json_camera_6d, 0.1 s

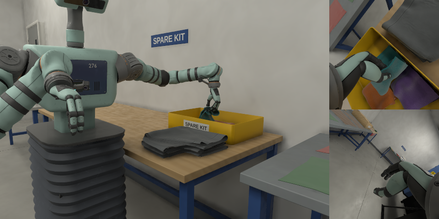R -198 44 533, 17 98 -10, 51 -18 -84, 37, tips 13 14 104, 17 64 105, 3 64 105. L 239 -4 1287, -36 78 50, -55 -62 56, 2, tips 13 -31 104, 17 -45 105, 3 -45 105. Base. Camera 349, 0 -99 -16
{"right": {"position": [-0.198, 0.044, 0.533], "rotation": [0.840, -0.092, 0.534, 0.513, -0.179, -0.839], "gripper": 0.037, "thumb": [0.013, 0.014, 0.104], "index": [0.017, 0.064, 0.105], "middle": [0.003, 0.064, 0.105]}, "left": {"position": [0.239, -0.004, 1.287], "rotation": [-0.753, 0.073, -0.654, -0.550, -0.616, 0.564], "gripper": 0.002, "thumb": [0.013, -0.031, 0.104], "index": [0.017, -0.045, 0.105], "middle": [0.003, -0.045, 0.105]}, "base": [0.000, 0.000, 0.000]}

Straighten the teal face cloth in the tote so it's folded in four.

{"right": {"position": [-0.198, 0.044, 0.533], "rotation": [0.841, -0.092, 0.534, 0.513, -0.179, -0.839], "gripper": 0.037, "thumb": [0.013, 0.015, 0.104], "index": [0.017, 0.064, 0.105], "middle": [0.003, 0.064, 0.105]}, "left": {"position": [0.235, 0.004, 1.291], "rotation": [-0.753, 0.073, -0.654, -0.549, -0.617, 0.564], "gripper": 0.000, "thumb": [0.014, -0.047, 0.098], "index": [0.017, -0.035, 0.101], "middle": [0.004, -0.040, 0.102]}, "base": [0.000, 0.000, 0.000]}
